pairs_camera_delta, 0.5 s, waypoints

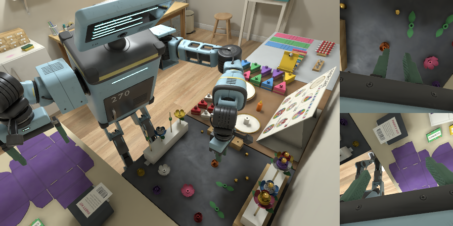R -363 105 590, 7 73 68, -79 46 -41, 110. L 201 168 796, 11 74 67, -63 57 -53, 28. Base. Camera 819, -7 -73 -68

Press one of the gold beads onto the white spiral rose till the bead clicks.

R: position x=+0 y=+0 z=+0 | L: position x=+123 y=+83 z=+36 rotation rx=-0.6 ry=+1.3 rz=-0.1 | base forward=+0 left=+0 turn_left=+0.0
